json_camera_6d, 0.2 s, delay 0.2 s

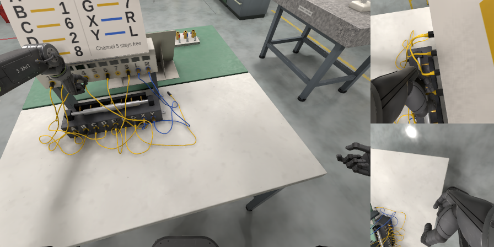R 438 80 489, -92 -19 34, 17 59 79, 23, tips 14 15 90, 14 64 92, 6 37 63, -8 34 55, -18 33 50. L -403 -158 709, 46 -14 88, 50 -77 -39, 0, tips 10 -32 90, 16 -43 92, 6 -38 52, -8 -36 47, -19 -36 42. Base. Head 0 53. Camera 673, 0 -61 -79
{"right": {"position": [0.438, 0.080, 0.489], "rotation": [0.349, -0.788, 0.507, 0.175, 0.586, 0.791], "gripper": 0.023, "thumb": [0.014, 0.015, 0.090], "index": [0.014, 0.064, 0.092], "middle": [0.006, 0.037, 0.063], "ring": [-0.008, 0.034, 0.055], "little": [-0.018, 0.033, 0.050]}, "left": {"position": [-0.403, -0.158, 0.709], "rotation": [-0.734, -0.618, 0.283, 0.502, -0.773, -0.387], "gripper": 0.000, "thumb": [0.010, -0.032, 0.090], "index": [0.016, -0.043, 0.092], "middle": [0.006, -0.038, 0.052], "ring": [-0.008, -0.036, 0.047], "little": [-0.019, -0.036, 0.042]}, "base": [0.000, 0.000, 0.000], "head": [-0.002, 0.919]}

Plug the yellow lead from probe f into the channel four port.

{"right": {"position": [0.438, 0.079, 0.491], "rotation": [0.349, -0.787, 0.508, 0.174, 0.587, 0.790], "gripper": 0.023, "thumb": [0.014, 0.015, 0.090], "index": [0.013, 0.065, 0.092], "middle": [0.006, 0.037, 0.063], "ring": [-0.008, 0.034, 0.055], "little": [-0.018, 0.033, 0.050]}, "left": {"position": [-0.403, -0.163, 0.712], "rotation": [-0.729, -0.622, 0.285, 0.505, -0.771, -0.389], "gripper": 0.000, "thumb": [0.017, -0.045, 0.082], "index": [0.019, -0.030, 0.082], "middle": [0.006, -0.038, 0.052], "ring": [-0.008, -0.035, 0.048], "little": [-0.018, -0.036, 0.042]}, "base": [0.000, 0.000, 0.000], "head": [-0.002, 0.918]}
